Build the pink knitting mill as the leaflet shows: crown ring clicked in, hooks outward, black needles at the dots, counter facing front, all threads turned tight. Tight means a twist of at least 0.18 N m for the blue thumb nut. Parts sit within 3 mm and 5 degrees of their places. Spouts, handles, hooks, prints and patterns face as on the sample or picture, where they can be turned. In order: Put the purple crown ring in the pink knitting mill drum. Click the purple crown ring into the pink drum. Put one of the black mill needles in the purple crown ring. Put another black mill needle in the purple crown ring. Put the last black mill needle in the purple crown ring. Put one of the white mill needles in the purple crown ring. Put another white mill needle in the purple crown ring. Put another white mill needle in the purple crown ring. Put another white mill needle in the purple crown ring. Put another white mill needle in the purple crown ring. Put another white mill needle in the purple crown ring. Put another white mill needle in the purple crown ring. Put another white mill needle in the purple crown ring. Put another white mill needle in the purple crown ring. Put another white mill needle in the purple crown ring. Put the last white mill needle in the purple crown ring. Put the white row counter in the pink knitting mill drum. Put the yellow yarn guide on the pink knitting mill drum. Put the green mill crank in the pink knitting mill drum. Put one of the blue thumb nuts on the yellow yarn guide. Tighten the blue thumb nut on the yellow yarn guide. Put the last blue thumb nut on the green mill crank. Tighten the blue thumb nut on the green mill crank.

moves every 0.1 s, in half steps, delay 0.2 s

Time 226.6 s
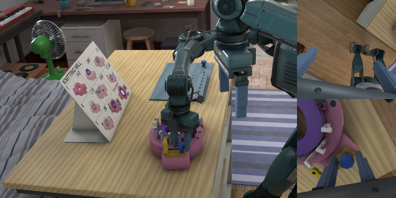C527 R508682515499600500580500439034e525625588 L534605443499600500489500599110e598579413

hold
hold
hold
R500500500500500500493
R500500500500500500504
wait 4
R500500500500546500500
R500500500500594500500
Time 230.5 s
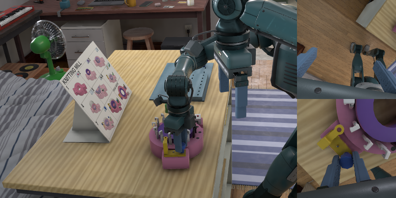C527 R507683515499600500561500579024e527635587 L534605443499600500489500599110e598579413

R501500501500568500500
hold
hold
hold
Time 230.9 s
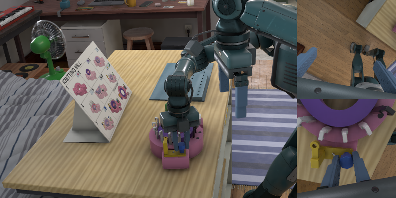C527 R508683515500600501598500521024e527637587 L534605443499600500489500599110e598579413

R500500500500454500510
R500500500500408500500
R500500500500390500500
R500500500500388500500
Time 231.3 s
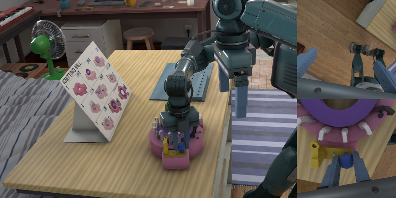C527 R508683515500600501594500533025e527637587 L534605443499600500489500599110e598579413

R500500500500388500500
R500500500500388500500
R501498499500386500500
R500500500500390500500
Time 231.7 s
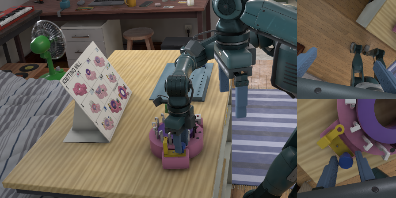C527 R508683515499600501540500591034e526634588 L534605443499600500489500599110e598579413

R500500500500388500500
R500500500500386500500
R500500500500388500500
R500500500500388500500
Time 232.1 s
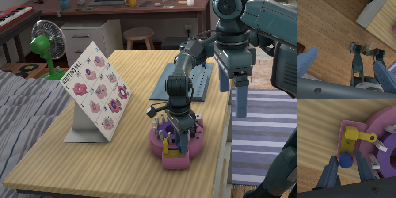C527 R508683515499600500459499591034e526631588 L534605443499600500489500599110e598579413

R500500500501388499500
R500500500501388499500
R499500499500390500500
R500500500500388500500
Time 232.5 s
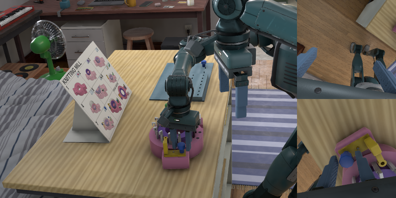C527 R508683515500600501402500520034e526629588 L534605443499600500489500599110e598579413

R501500501500386500500
R500500500500386500500
R500500500500388500500
R500500500500390500500
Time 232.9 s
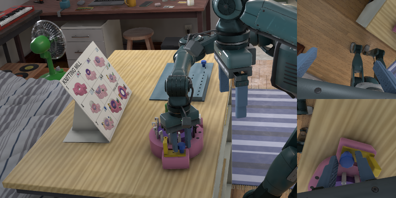C527 R508683515499600501414500450034e525628588 L534605443499600500489500599110e598579413

R500500500500390500500
R500500500500390500500
R500500500500388500500
R500500500501388499500
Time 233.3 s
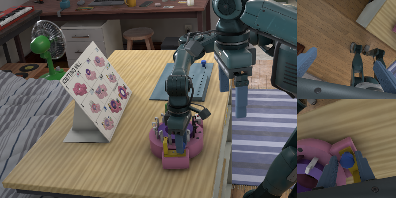C527 R508683515499600500489500401034e525626588 L534605443499600500489500599110e598579413

R500500500503386500500
R500500500500396500500
R500500500500434500500
R499500501500476500500
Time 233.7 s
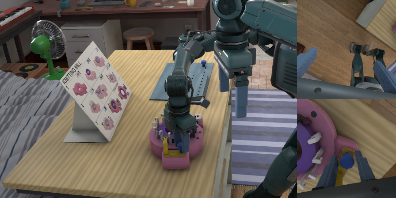C527 R508683515500600501558501419034e525625588 L534605443499600500489500599110e598579413

hold
hold
R500500500500502500486
hold
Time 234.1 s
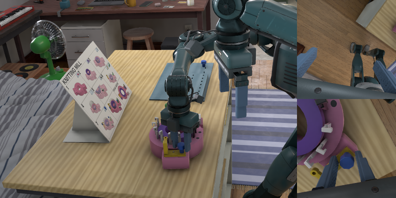C527 R508683515500600500580501440034e525625588 L534605443499600500489500599110e598579413

hold
hold
hold
R500500500500500500493
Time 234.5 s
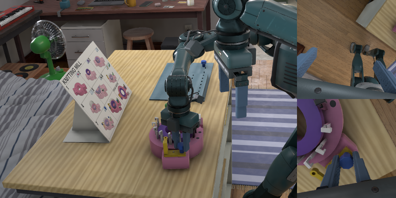C527 R508683515500600500579500439024e525625588 L534605443499600500489500599110e598579413

R500500500500500500504
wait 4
R500500500500546500500
R500500500500592500500
R500500500500608500500
R499500501500612500500
R499500501500612500500
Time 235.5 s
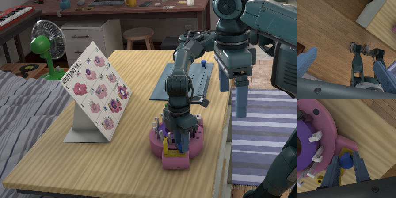C527 R508683515500600500546500411024e525625588 L534605443499600500489500599110e598579413

R499500501500614500500
R499500501500614500500e501512501
R499500501500608500500
R497500503500580500500
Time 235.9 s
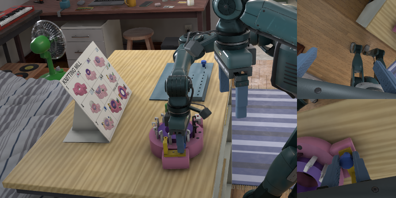C527 R508683515500600500465500406024e525626588 L534605443499600500489500599110e598579413

R499500504500554500500
R499500504500540500500
R499500504500536500500
R499500504500538500500
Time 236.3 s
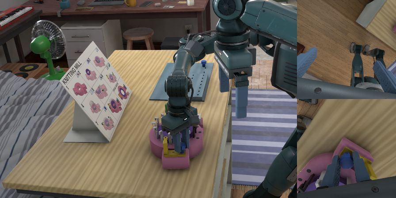C527 R508683515500600500420500440024e525628588 L534605443499600500489500599110e598579413

R499500504501542501500
R499500504501568501500
R499500504500596500500
R499500504500608500500
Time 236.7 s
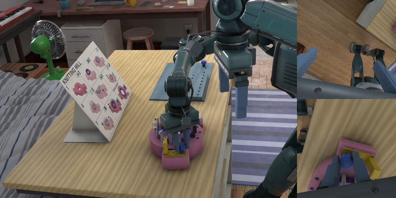C527 R508683514500600500406500466024e526628588 L534605443499600500489500599110e598579413

R502500504500606500500
R502500504500580500500
R502500504500554500500
R502500504500540500500
